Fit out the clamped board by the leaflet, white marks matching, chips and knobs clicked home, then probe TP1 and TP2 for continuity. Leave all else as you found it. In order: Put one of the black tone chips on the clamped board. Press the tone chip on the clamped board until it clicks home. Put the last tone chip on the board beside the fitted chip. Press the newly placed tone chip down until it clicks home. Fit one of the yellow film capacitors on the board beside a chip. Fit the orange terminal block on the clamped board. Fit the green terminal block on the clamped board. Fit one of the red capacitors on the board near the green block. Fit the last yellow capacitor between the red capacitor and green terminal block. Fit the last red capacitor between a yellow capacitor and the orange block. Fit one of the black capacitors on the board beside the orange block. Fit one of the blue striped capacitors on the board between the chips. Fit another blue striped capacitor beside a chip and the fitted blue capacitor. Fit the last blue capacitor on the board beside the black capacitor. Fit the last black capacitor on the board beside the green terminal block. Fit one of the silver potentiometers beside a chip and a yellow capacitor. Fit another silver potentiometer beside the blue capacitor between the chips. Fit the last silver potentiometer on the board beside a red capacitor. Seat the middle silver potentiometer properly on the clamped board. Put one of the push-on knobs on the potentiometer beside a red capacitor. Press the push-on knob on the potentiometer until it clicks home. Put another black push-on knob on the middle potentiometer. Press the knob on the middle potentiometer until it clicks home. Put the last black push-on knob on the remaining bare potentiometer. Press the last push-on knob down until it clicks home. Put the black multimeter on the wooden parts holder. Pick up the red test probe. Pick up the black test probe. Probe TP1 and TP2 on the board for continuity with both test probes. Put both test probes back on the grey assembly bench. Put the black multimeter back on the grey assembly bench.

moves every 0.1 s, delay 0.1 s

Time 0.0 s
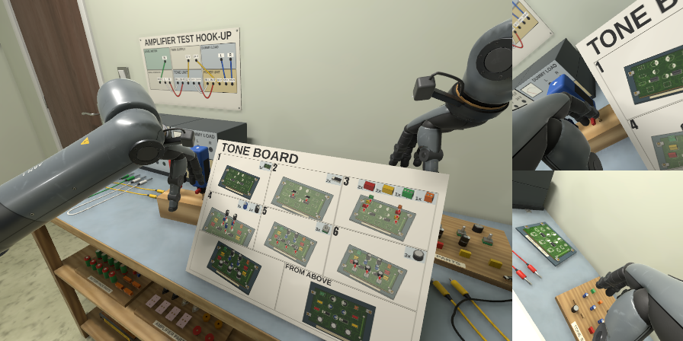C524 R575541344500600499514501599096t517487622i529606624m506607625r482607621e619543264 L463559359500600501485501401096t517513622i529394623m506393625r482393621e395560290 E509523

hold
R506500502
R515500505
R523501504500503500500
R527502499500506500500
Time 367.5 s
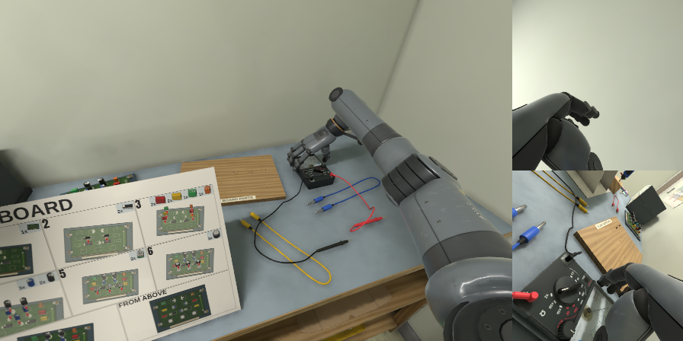C539 R549619409493597523404500472096t517485619i530610621m506612622r481613618e574566322 L379514341448545573489580442096t517513622i529394623m506393625r482393621e376559220 E482539

R500507500
hold
hold
Rt500499500i499493503m500491503r501493503
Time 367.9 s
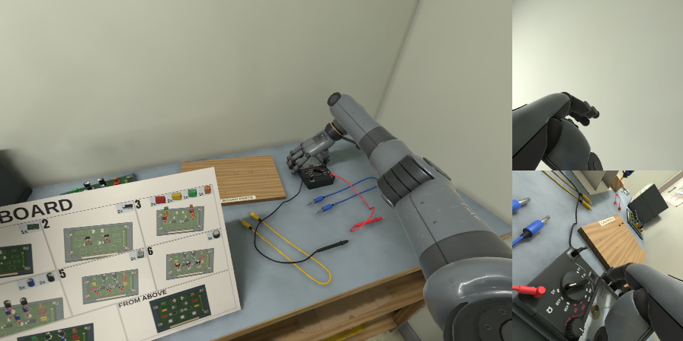C539 R549622409493597523404500472096t517481619i530612620m506613621r481613618e572567322 L379514341448545573489580442096t517513622i529394623m506393625r482393621e376559220 E482539

Rt501508504i498484505m500483503r502483504
Rt502513504i498484504m500483502r502483504
Rt502520505i499493503m500484501r502483503
Rt503527505i500499501m500496501r502483501
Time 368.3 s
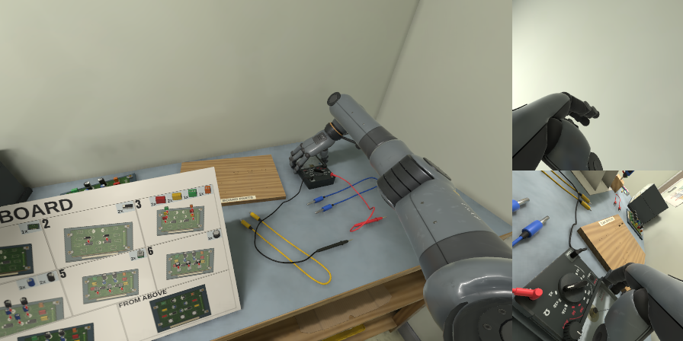C539 R549622409493597523404500472094t518488622i528599624m506598624r483598622e572567322 L379514341448545573489581442096t517513622i529394623m506393625r482393621e376559220 E482539

Rt504532505i499489501m500486501r502483501
Ri498484502
Rr502483501
Rt502533504i499490502
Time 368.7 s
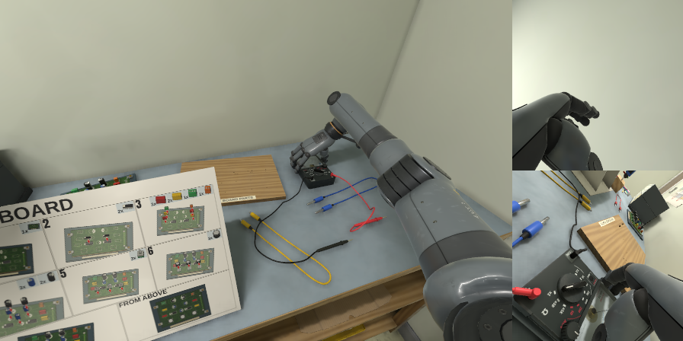C539 R549621410494597523404501471092t519489622i528598625m506597625r483596623e572567322 L379514341448545573489581442096t517513622i529394623m506393625r482393621e376559220 E482539

hold
hold
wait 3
R498497498500499501500
R494492496500497501500
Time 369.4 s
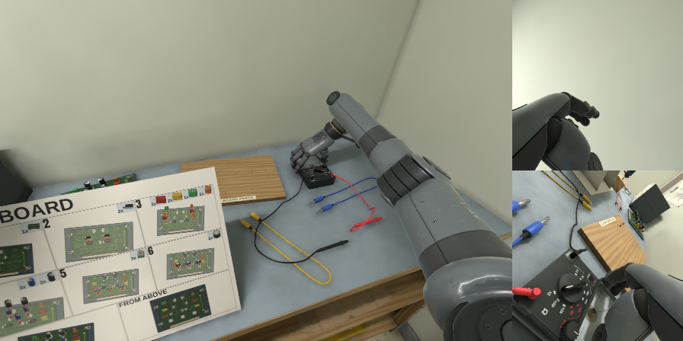C539 R549621410494597523404501471092t519489622i528598625m506597625r483596623e572567322 L379514341448545573489581442096t517513622i529394623m506393625r482393621e376559220 E482539

R489487496500497502500
R485483495500497501500
R479482491
R475483489499499501500e512501495
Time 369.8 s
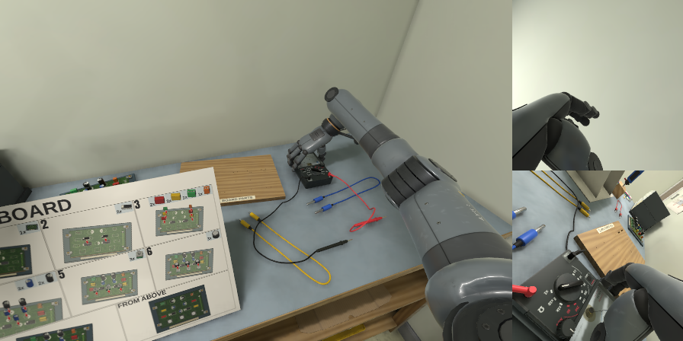C539 R544617408492597523406500466092t522489623i528598625m506596625r483595623e574567321 L379514341448545572489580442096t517513622i529394623m506393625r482393621e376559219 E482539

R472486488e510501496
R470488488e507502497
R469491488500500500500
R468492488
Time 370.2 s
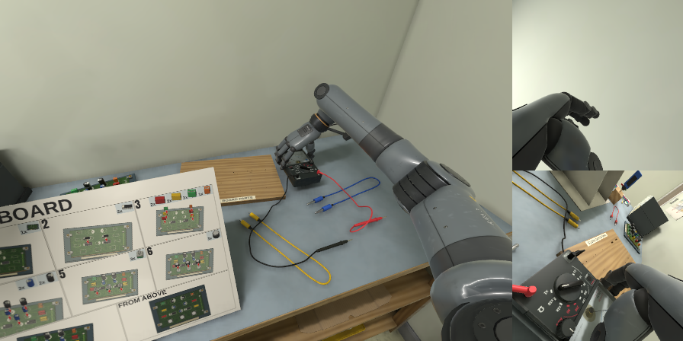C539 R533611403491597522406499465091t522489623i528598625m506596625r483595623e579568319 L379514341448545573489580442096t517513622i529394623m506393625r482393621e376559220 E482539

R468494488500499500500
R468495488
R468496489
R468497489
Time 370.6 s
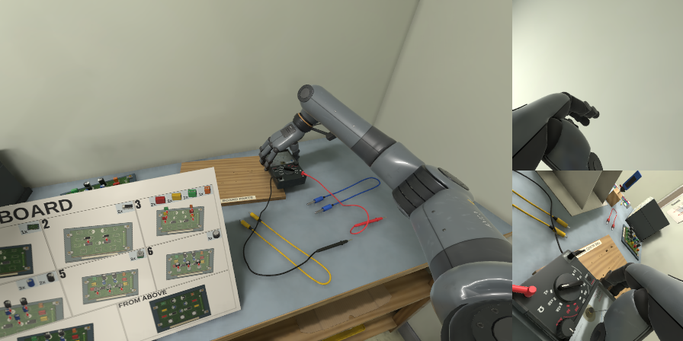C539 R519609398491597522406500465091t522489623i528598625m506596625r483595623e579570319 L379514341448545572489580442096t517513622i529394623m506393625r482393621e376559220 E482539

R467498489
R467499489
R468500490
R467501490500499500500e488499504
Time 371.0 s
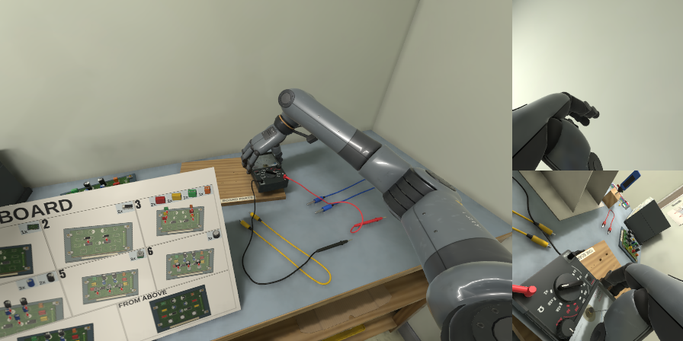C539 R505609393491597522406500465091t522489623i528598625m506596625r483595623e575572319 L379514341448545572489580442096t517513622i529394623m506393625r482393621e376559220 E482539

R467503491
R467504492
R468506494
R469507496
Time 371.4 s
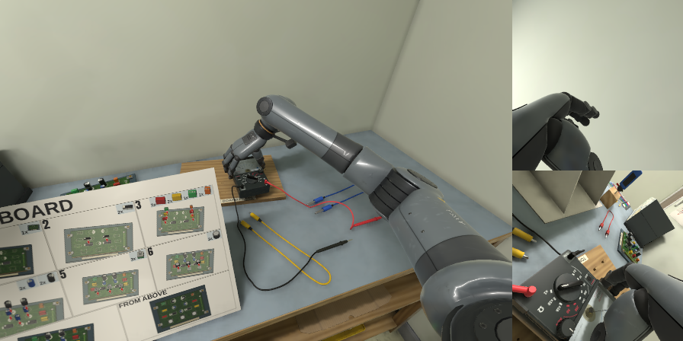C539 R490611389491597521407500464091t522489623i528598625m506596625r483595623e569573321 L379514341448545572489580442096t517513622i529394623m506393625r482393621e376560219 E482539

R474509499
R480510502501499500500
R485510504
R489509504
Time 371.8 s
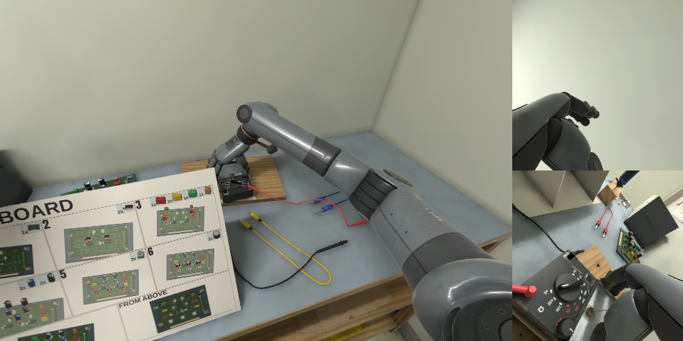C539 R479615389491597522407500463091t522489623i528598625m506596625r483595623e560574322 L379514341448545572489580442096t517513622i529394623m506393625r482393621e376560219 E482539

R494504503
hold
hold
R501500500500500501500
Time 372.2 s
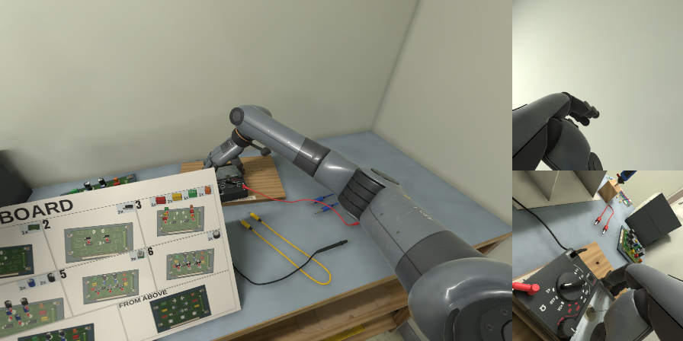C539 R476617390492597522407500463092t522489623i528598625m506596625r483594623e556574323 L379514341448545573489580442096t517513622i529394623m506393625r482393621e376560220 E482539

hold
R500501499
R500503499
R501505500
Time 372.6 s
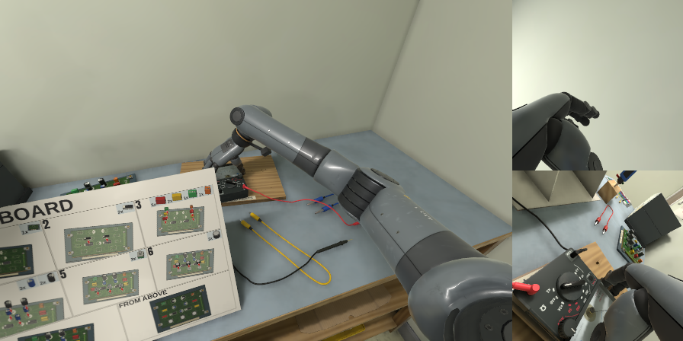C539 R476617390491597521407500463092t522489623i528598625m506596625r483594623e556574323 L379514341448545573489580442096t517513622i529394623m506393625r482393621e376560220 E482539

R501507500
R501509500
hold
hold
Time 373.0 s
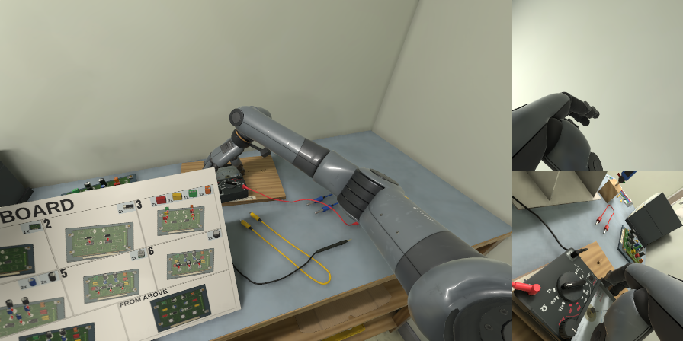C539 R476618390492597522407501463092t521489623i528598625m506596625r483595623e556575323 L379514341448545573489581442096t517513622i529394623m506393625r482393621e376560220 E482539

hold
R501509501t500516503i499495501m500494500r501492501
Rt499500500i500499500m500499500r500500501
Rt500499499i500501500m500501500r500501500
Rt500499499i500502500m500502500r500502500
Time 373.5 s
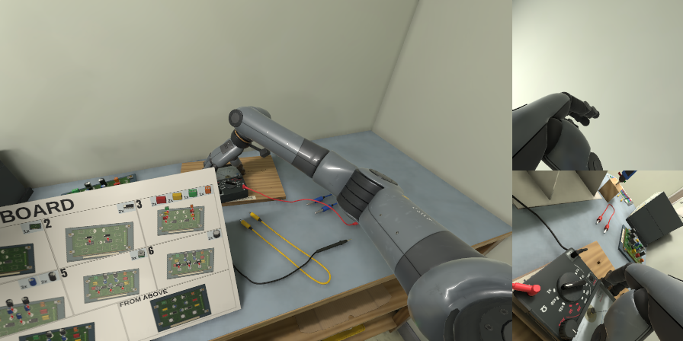C539 R476618390492597522407501463095t521487622i528599624m506597625r483595624e555575323 L379514341448545573489581442096t517513622i529394623m506393625r482393621e376560220 E482539

Rt501500499i500502500m500503500r500502500
Rt500499499i500500501m500503500r500503500
Rt498490496i501510496m500513497r499513496
Rt497486494i501513494m500515495
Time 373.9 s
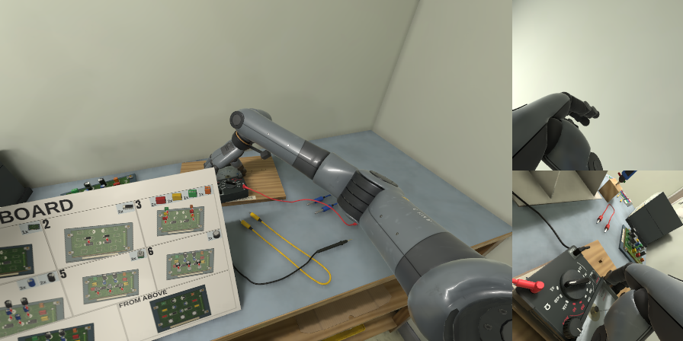C539 R476620390491597522407500463096t521484620i529605624m506600625r483599623e556575323 L379514341448545573489581442096t517513622i529394623m506393625r482393621e376560220 E482539

Rt496486493i501513492r499511495
Rt498496498i501506497m500506497r499508496
Rt499504501i500499500
Rt500507503
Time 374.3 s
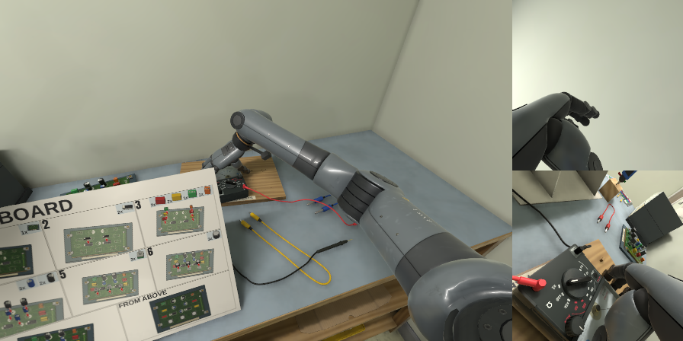C539 R476620390491597522407499463096t517471614i530617617m506614620r481613618e556576322 L379514341448545573489580442096t517513622i529394623m506393625r482393621e376560219 E482539

Rt500506502
hold
Rt500502500
hold
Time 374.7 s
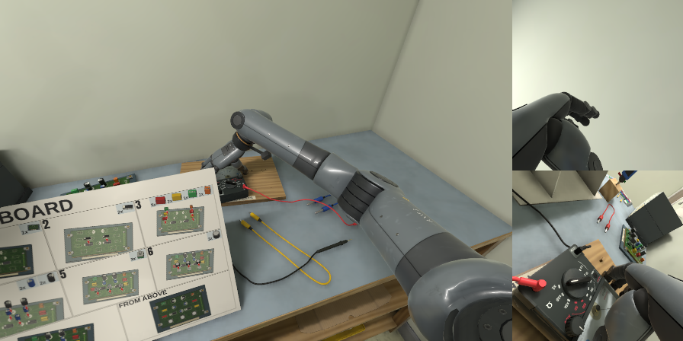C539 R476620390491597522407499463096t517478617i530614619m506615620r481615617e556576322 L379514341448545573489580442096t517513622i529394623m506393625r482393621e376560220 E482539

R500498499
R500494500
R500490500
R500486500
R500480500
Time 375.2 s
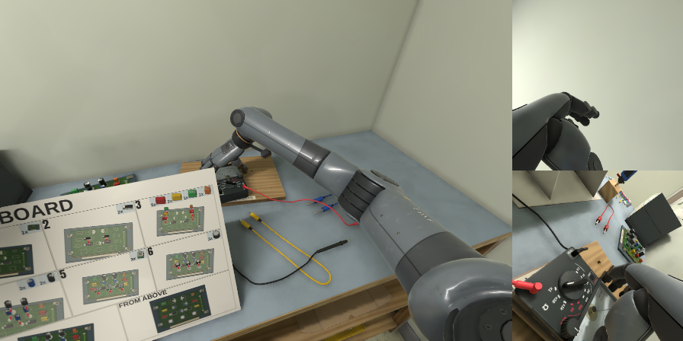C539 R476618390491597522407499463096t518479617i530614619m506615620r481615617e556575323 L379514341448545573489580442096t517513622i529394623m506393625r482393621e376560220 E482539

R500473500
R500469500
R500467500
R501468500
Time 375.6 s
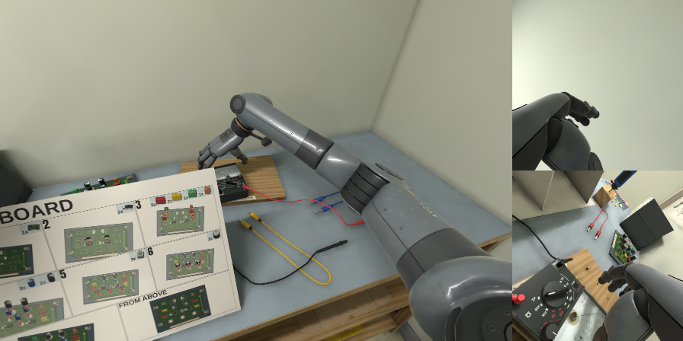C539 R476607390491597522407499463096t518479617i530614619m506615620r481615617e557571324 L379514341448545573489580442096t517513622i529394623m506393625r482393621e376560220 E482539

R500467500e500483504
R500471500
R500475500
R500483500
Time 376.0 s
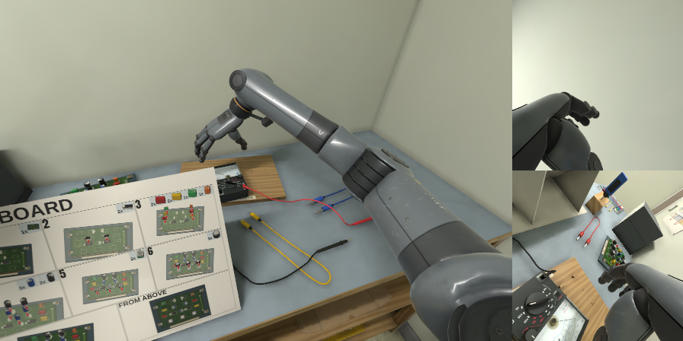C539 R476593390491597522407500463096t518479617i530614619m506615620r481615617e556564325 L379514341448545573489581442096t517513622i529394623m506393625r482393621e376559220 E482539

R501492500
hold
hold
hold
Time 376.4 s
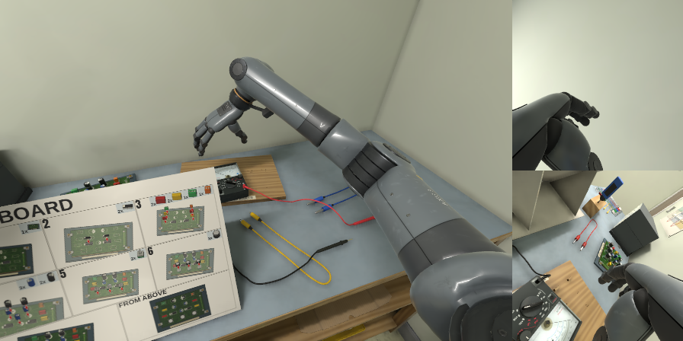C539 R476589390491597522407499463096t518479617i530614619m506615620r481615617e556562326 L379514341448545573489581442096t517513622i529394623m506393625r482393621e376559220 E482539

L501499500500500501500
L505496502501501504500
L512489505502503511500
L520481507503505519500
L530474509504506528500
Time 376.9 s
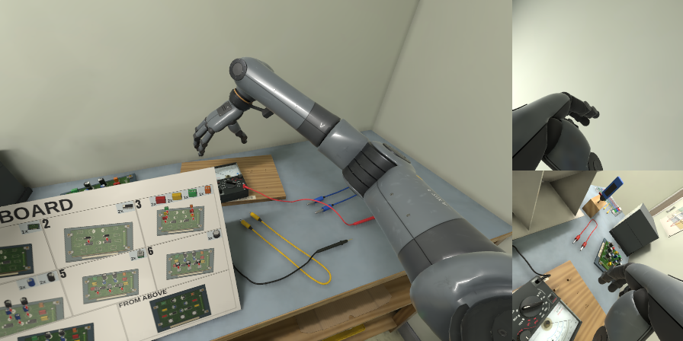C539 R476589390491597522407499463096t518479617i530614619m506615620r481615617e556562326 L382512342446540574482580443096t517513622i529394623m506393625r482393621e376559221 E482539

R500500500 L541468510506507536500
L552465509508508543500
L563464507510507550500
L575465504513507557500
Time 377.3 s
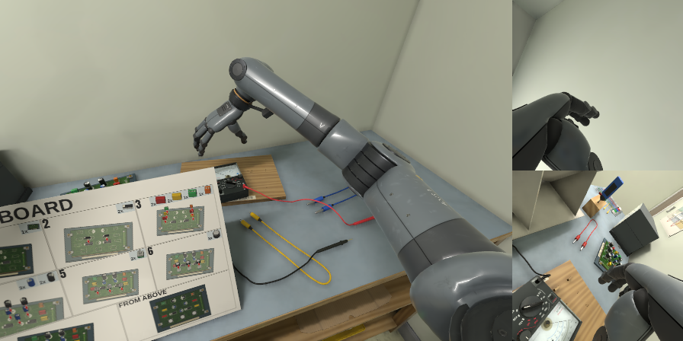C539 R476589390491597522407499463096t518479617i530614619m506615620r481615617e556562326 L398498347442505581439563452096t517513622i529394623m506393625r482393621e376555227 E482539

L586470500516507562500
L593479495519506565500
L596491490522505568500
L596505486524505570500
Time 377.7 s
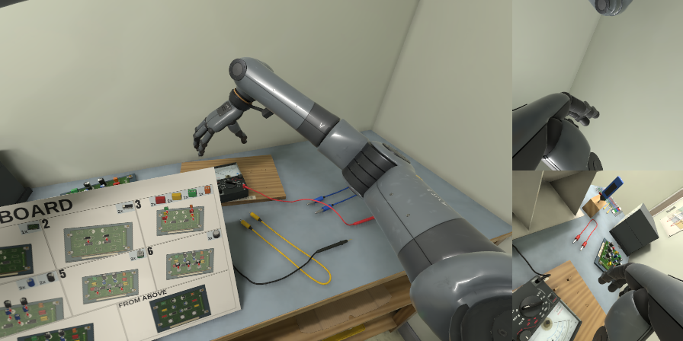C539 R476589390491597522407499463096t518479617i530614619m506615620r481615617e556562326 L435483347472444578406497465096t517513622i529394623m506393625r482393621e378547237 E482539

L590519485525505569500
L580532485526505567500
L567542486526506564500e511473513
L551547489524507560500e511473509
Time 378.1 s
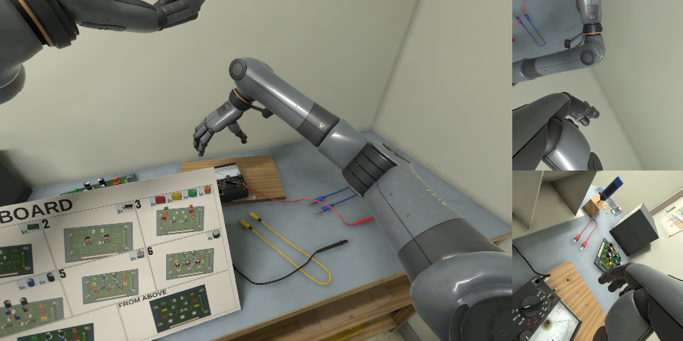C539 R476589390491597522407499463096t518479617i530614619m506615620r481615617e556562326 L476489340548429551446430453096t517513622i529394623m506393625r482393621e382535245 E482539

L535548493521506554500e512474507
L522545496518506548500e511477505
R500499500 L512538498514505541500e509480503
L504530500511504532500e508484502
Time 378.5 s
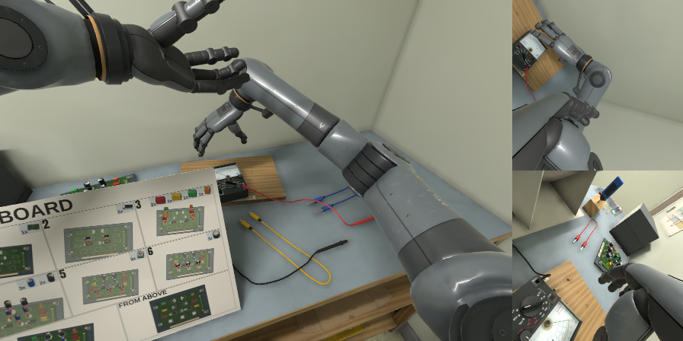C539 R476589390491597522407499463096t518479617i530614619m506615620r481615617e556562326 L494512336593476529503428430096t517513622i529394623m506393625r482393621e387525248 E482539

L500522501508503523500e506489501
L500513500504501513500
L500505500501500505500
hold
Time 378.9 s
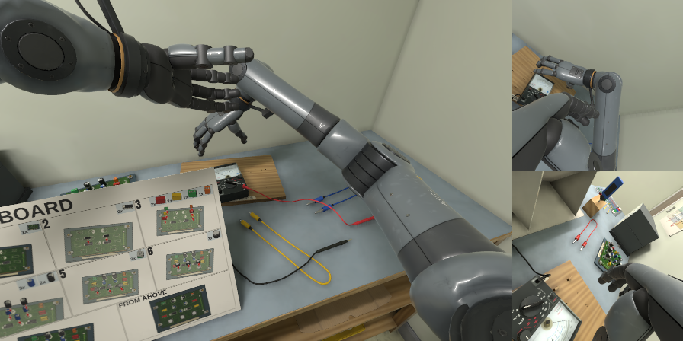C539 R476589390491597522407499463096t518479617i530614619m506615620r481615617e556562326 L495523337597508524524442422096t517513622i529394623m506393625r482393621e389520248 E482539

hold
hold
Lm500505500r500501500
Lm500529496r502518501
Lm500554478r504548490
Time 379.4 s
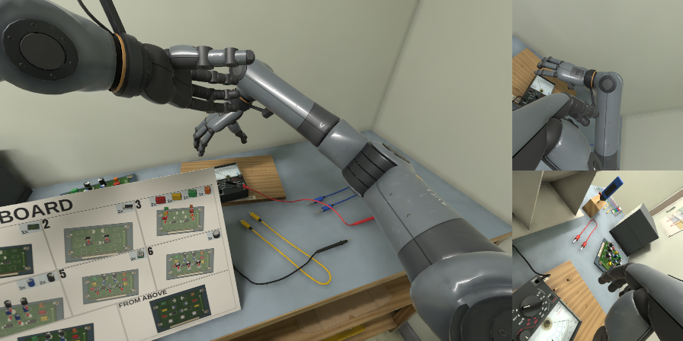C539 R476589390491597522407499463096t518479617i530614619m506615620r481615617e556562326 L496523337597509524524443422096t517513622i529394623m506396625r482394621e390519249 E482539

Li500501500m500554461r505563462
Lm500533456r503547451
Lm500512470r501520460
Lm500501488
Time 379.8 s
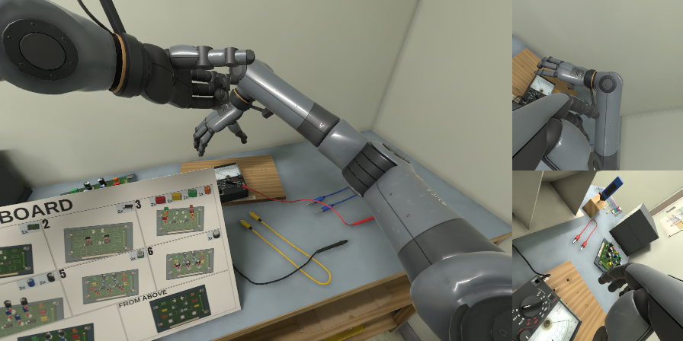C539 R476589390491597522407499463096t518479617i530614619m506615620r481615617e556562326 L496523337597509524524443422071t517513622i529395624m506455583r487459581e390519249 E482539

Lm500501496r500501493
Lr500500495
Ri500499501m500495501r500499500
Rt499503502i499496503m500472500r502482503
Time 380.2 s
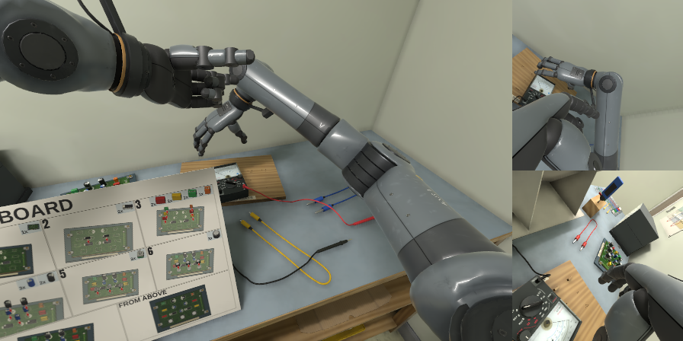C539 R476589390491597522407499463096t518479617i530614619m506615620r481615617e556562326 L496523337597508524524443422071t517513622i529395624m506456575r487460568e390519249 E482539

Rt499507504i499494504m500440481r504450495
Ri499492504m500439465r506431467
Rt500506503m500459461r504446450
Rm500485475r501474460
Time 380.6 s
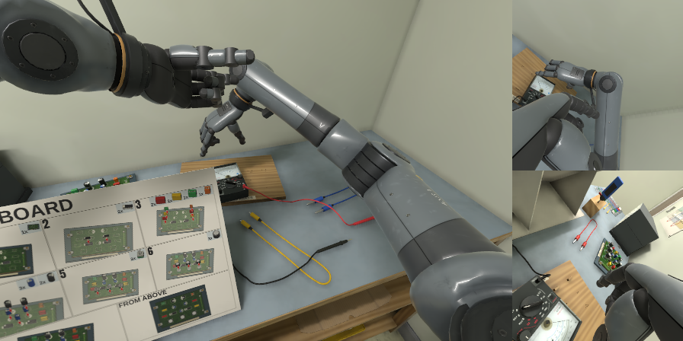C539 R476589390491597522407499463078t517485621i529607623m506552596r487552601e556562326 L496523337597508524524443422071t517513622i529395624m506456575r487460567e390519249 E482539

Rr500495482
Rm500498493r500499493
Rm500500495r500500495
Rm500500496
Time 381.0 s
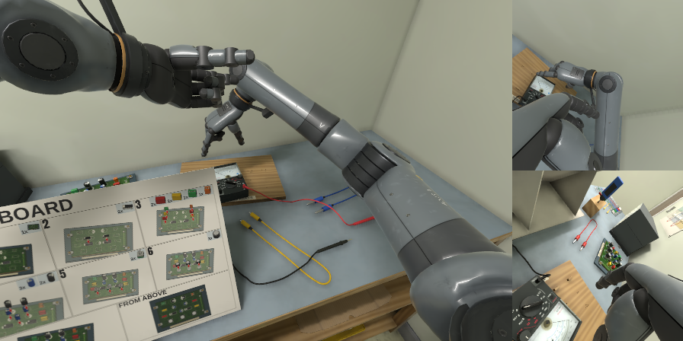C539 R476589390491597522407499463071t517487622i529605624m506544578r487540570e556562326 L496523337597508524524443422071t517513622i529395624m506456575r487460567e390519249 E482539

Rt500505501i500497501 Lt500499500i500503501
R505500499500498500500t500513502i499488502 Lt500494502i499512502
R513500498499494500500t500516499i499484499 Lt500488502i499516499
R523501495498489500500t500514495i499487498 Lt500486501i499514497
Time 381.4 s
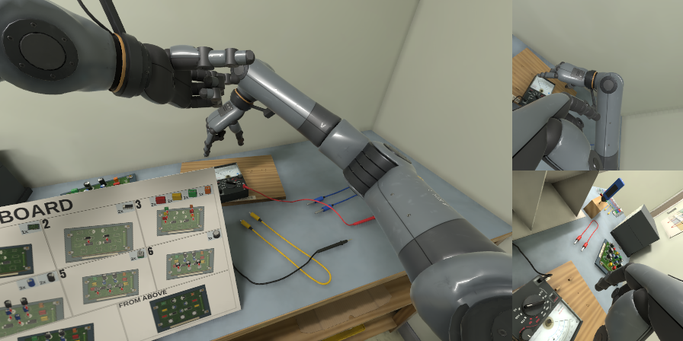C539 R478589390490597521408499461059t517496623i528598625m506544575r487540567e556562326 L496523337597508524524443422064t517510623i528402625m506456575r487460567e390519249 E482539

R531501490497486501500t500512489i499490491 Lt500489500i499511491
R537503481497486500500t500512486i499489486 Lt500492495i499511486
R538506471496487498500t500511489i499489487 Lt500489487i499511488
R535510463496490496500t500511494i499489492e538509489 Lt500489485i499510493
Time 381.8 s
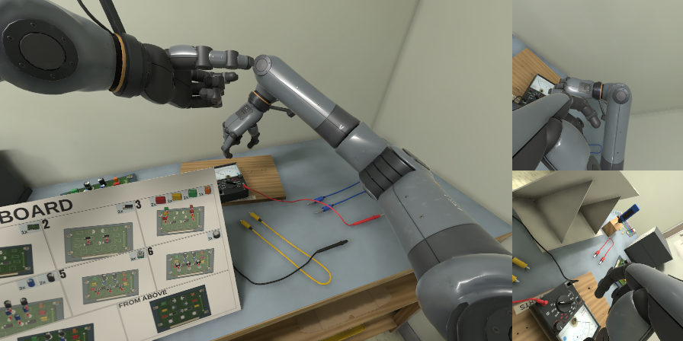C539 R491590384487598516417498444032t517513611i527580614m506544575r487540567e564564324 L496523337597508524524443422040t517495622i527421613m506456575r487460567e390519248 E482539

R529512460497495494500t500510498i499490498 Lt500490488i499510498
R519510469497498495500t500505500i499489500 Lt500490494i500506499e499504502
R507504485498499498500t500502500i499495500 Lt500490498i500505500e498512506
Ri500496500 Lt500491500i500502500e497516508
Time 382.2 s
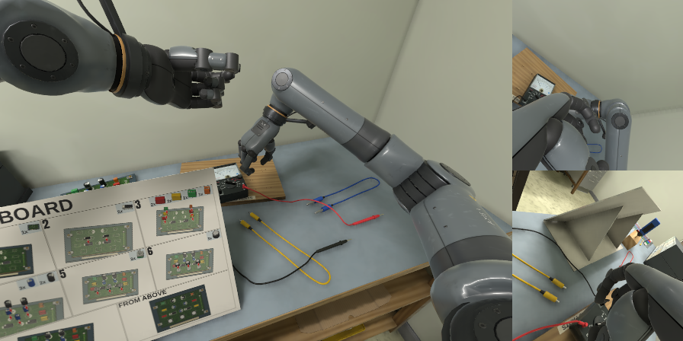C539 R502594370491599512422501438016t517523608i526567609m506544575r487540567e579568320 L496523337597509524524443422021t517481608i526431609m506456575r487460567e389520249 E482539

Rt500501500 L499501501500500500500t500496499i499507498m500500499r500499498e498517509
R503504494499500498500t500502500 L501502498500501501500t500502500i500503500m500499500r500499500e498516508
R512511476498501495500t500504500 L504507491501503504500t500499500m500500501e498514506
R520517463497501492500t500503499i500497499m500500499r500501499 L508515484502505507500t500498500m500500501r500500501
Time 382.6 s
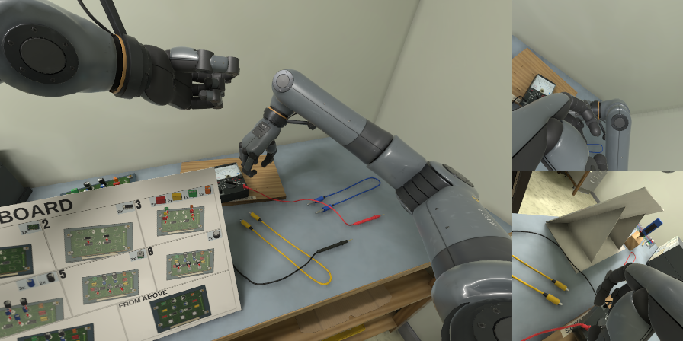C539 R503595367494599511422502438014t517524608i526565609m506544575r487540567e580568319 L496524336597510523524443422014t517476607i526436608m506456575r487459566e389527252 E482539

R526521461496500489500t500501500i500500499r500501500 L513525477502507510500t500496500
R530523467495497488500t500501500 L516532473503508512500t501494498i500506497m500500498r500500499
R536522477494493488500t500501500i500501500 L519537473503507512500t500499500i500499500m500500499r500501500
R540518486493489488500m500500501 L521540475503505512500
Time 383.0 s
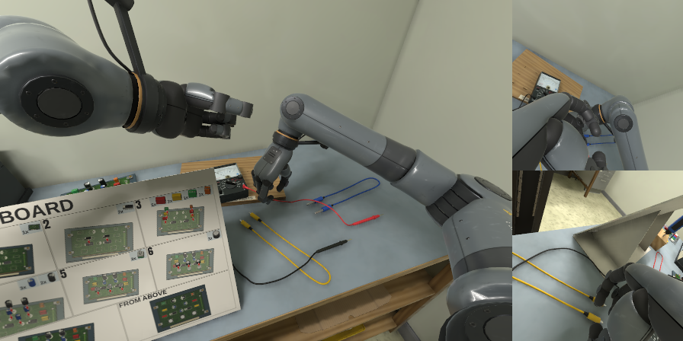C539 R515605352509599506424511436011t517527608i526565608m506544574r487541567e591570313 L501536326596524514525450417008t518471607i525438608m506456574r487459566e388529253 E482539

R542514492493486489500 L523542478503504511500m500500501
R542510495494484491500e509486497 L523543482502503511500
R542507498495484492500e510476498 L523545486502501512500e519492522
R541504500495484492500e508474498 L523545490502500512500e525492527
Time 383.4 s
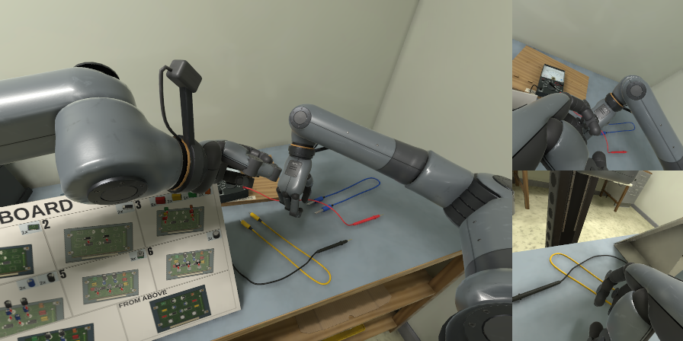C539 R533610349523597502442515420010t517528608i526565608m506544575r487541567e596567310 L511555317591539510528458414011t518473608i526435609m506456575r487460567e391528258 E482539

R540502500496483493500e507476498 L524546495502500513500e530496532
R540501501496483494500e507477497 L525546500502499513500e536498535
R539500501497483494500e506478496 L525546505501498514500e543501536
R538499500497483494500e506480494 L526544509500497515500
